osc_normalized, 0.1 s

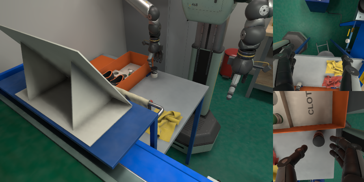R 358 -195 111, 0 -1 -100, -100 0 0, 62, tips 0 -41 145, 23 40 146, 0 39 147, -23 39 147. L 521 313 215, 0 -1 -100, 100 1 0, 126, tips 0 76 145, 23 -74 147, 0 -74 147, -23 -74 147. Base. Camera 1274 372 711, -62 -49 -61, -59 80 -5

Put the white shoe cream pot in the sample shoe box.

[0.002, -0.003, -0.017, 0.000, 0.000, 0.000, 0.00, 0.000, 0.000, 0.000, 0.000, 0.000, 0.000, 0.000, 0.000, 0.000, 0.000, 0.000, 0.000, 0.000, 0.000, 0.000, 0.000, 0.000, 0.000, -1.00, 0.000, 0.000, 0.000, 0.000, 0.000, 0.000, 0.000, 0.000, 0.000, 0.000, 0.000, 0.000, 0.000, 0.000, 0.000]
